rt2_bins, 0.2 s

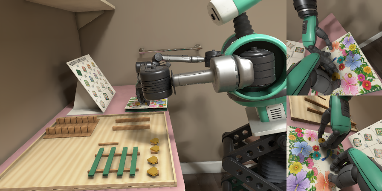R 564 -245 35, 0 -1 -100, 50 86 0, 11, tips 15 34 124, 21 60 125, 4 60 125, -13 60 122, -28 62 109. L 532 -142 35, 0 0 -100, -36 93 0, 16, tips 16 -30 124, 21 -61 125, 4 -62 125, -12 -56 122, -28 -58 110. Base. Camera 181 981 385, 30 -92 -26, -95 -30 -7

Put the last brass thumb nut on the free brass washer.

0 128 128 128 128 128 128 211 128 128 128 128 128 128 128 128 128 128 128 128 128 128 128 128 128 133 128 128 128 250 128 128 128 128 128 128 128 128 128 128 128 128 128 128 128 128 128 128
